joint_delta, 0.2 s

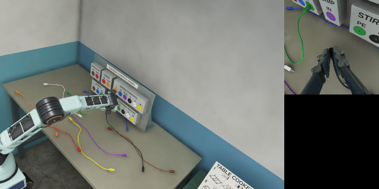R joints 48 37 46 84 11 48 -67, 665 -30 90, 42 48 -77, 75 -66 0, 10. Torso joints 150. Base. Camera -176 -845 1072, 68 47 -57, 66 -72 20

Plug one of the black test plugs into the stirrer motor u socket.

R469450454524490474598490 B500500500
